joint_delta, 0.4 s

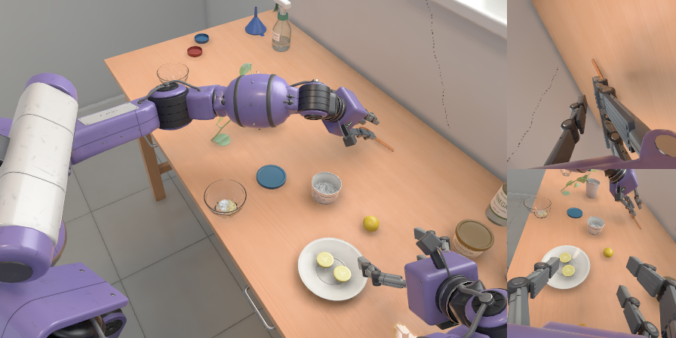R joints 87 93 -34 77 -42 78 -67, 690 -311 154, 21 76 -62, 96 -26 0, 105. L joints 116 40 -55 61 37 -61 125, 964 34 85, 79 -4 -61, -58 24 -78, 18. Torso joints 192. Camera 269 -508 818, 35 57 -74, 85 -52 0

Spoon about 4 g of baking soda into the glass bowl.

R499500500501501499500500 L532347506241325586720491
